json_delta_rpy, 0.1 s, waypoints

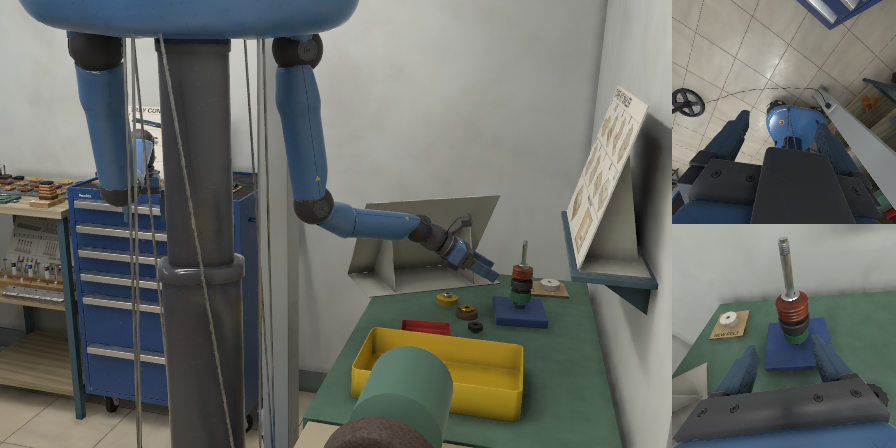R 159 -734 939, -16 -85 -49, -98 19 -1, 74. L 523 199 1006, 0 0 -100, 0 -100 0, 94. Base. Camera -1531 -89 1568, 95 -13 -28, -13 -99 2

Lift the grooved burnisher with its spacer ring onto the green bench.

{"right": {"position": {"x": -18.8, "y": -27.8, "z": 15.0}, "rotation": {"roll": -0.1, "pitch": 0.1, "yaw": -0.4}}, "left": {"position": {"x": 0.1, "y": 0.2, "z": -0.1}}, "base": {"forward": 0.2, "left": 0.0, "turn_left": 0.0}}
